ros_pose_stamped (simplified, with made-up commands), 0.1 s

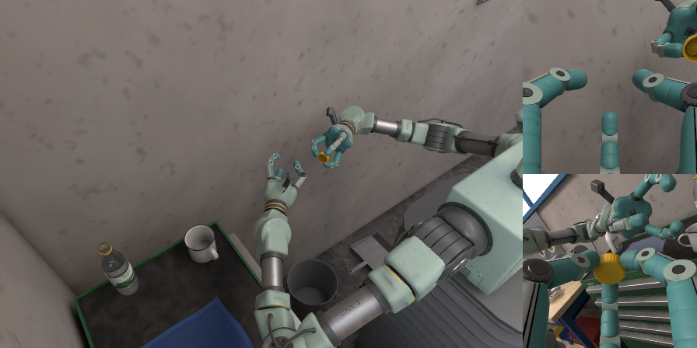R 464 150 213, -42 89 17, 39 35 -85, 25, tips 0 -20 146, 17 10 146, -19 11 146. L 494 272 223, 73 -69 -4, -68 -72 15, 50, tips 0 33 147, 29 -17 147, -29 -17 146. Camera -119 718 1041, 57 -34 -75, -56 -83 -4
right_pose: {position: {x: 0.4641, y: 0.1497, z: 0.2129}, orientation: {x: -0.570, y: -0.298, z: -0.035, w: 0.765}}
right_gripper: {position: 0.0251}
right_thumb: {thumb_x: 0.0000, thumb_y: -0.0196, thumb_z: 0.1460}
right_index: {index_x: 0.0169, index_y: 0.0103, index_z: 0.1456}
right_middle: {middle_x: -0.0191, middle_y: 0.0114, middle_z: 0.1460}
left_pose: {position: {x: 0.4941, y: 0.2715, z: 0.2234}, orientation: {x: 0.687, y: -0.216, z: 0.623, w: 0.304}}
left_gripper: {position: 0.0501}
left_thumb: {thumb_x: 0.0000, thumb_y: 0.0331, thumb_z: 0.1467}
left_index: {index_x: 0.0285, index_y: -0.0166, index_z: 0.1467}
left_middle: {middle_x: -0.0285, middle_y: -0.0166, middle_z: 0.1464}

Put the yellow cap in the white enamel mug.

right_pose: {position: {x: 0.4641, y: 0.1495, z: 0.2130}, orientation: {x: -0.570, y: -0.298, z: -0.035, w: 0.765}}
right_gripper: {position: 0.0101}
right_thumb: {thumb_x: -0.0020, thumb_y: -0.0026, thumb_z: 0.1380}
right_index: {index_x: -0.0012, index_y: 0.0005, index_z: 0.1356}
right_middle: {middle_x: 0.0038, middle_y: -0.0027, middle_z: 0.1320}
left_pose: {position: {x: 0.4671, y: 0.2341, z: 0.2241}, orientation: {x: 0.671, y: -0.318, z: 0.585, w: 0.327}}
left_gripper: {position: 0.0499}
left_index: {index_x: 0.0282, index_y: -0.0168, index_z: 0.1469}
left_middle: {middle_x: -0.0288, middle_y: -0.0170, middle_z: 0.1466}
